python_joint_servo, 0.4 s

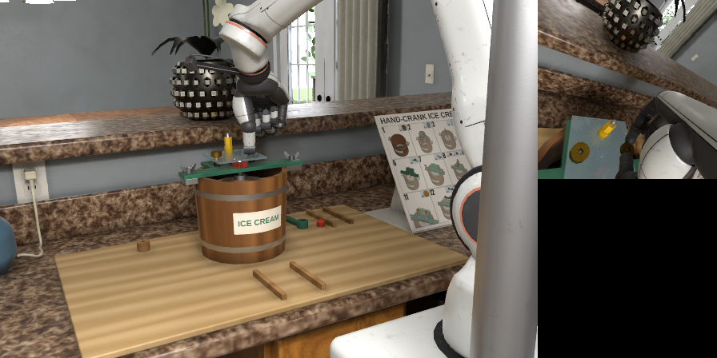R joints -13 12 100 -53 53 55, 691 58 213, 4 -2 -100, 84 -54 4, 6, tips 23 47 154, 26 85 156, 9 64 89, -14 60 80, -31 59 72. Torso joints 572. Base. Camera -346 516 430, 88 -42 -24, -44 -90 -3
arm.servo_j([-0.229, 0.216, 1.737, -0.931, 0.923, 0.953])
arm.gripper.move(0.006)
arm.move_thumb(0.023, 0.047, 0.154)
arm.move_index(0.026, 0.085, 0.156)
arm.move_middle(0.009, 0.064, 0.089)
arm.move_ring(-0.014, 0.060, 0.080)
arm.move_little(-0.031, 0.059, 0.072)
torso.move(0.572)
base.move(0.000, 0.000, 0.000)

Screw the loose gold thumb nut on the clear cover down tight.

arm.servo_j([-0.279, 0.288, 1.641, -1.053, 1.176, 1.128])
arm.gripper.move(0.000)
arm.move_thumb(0.027, 0.064, 0.147)
arm.move_index(0.028, 0.069, 0.148)
arm.move_middle(0.009, 0.064, 0.088)
arm.move_ring(-0.015, 0.062, 0.079)
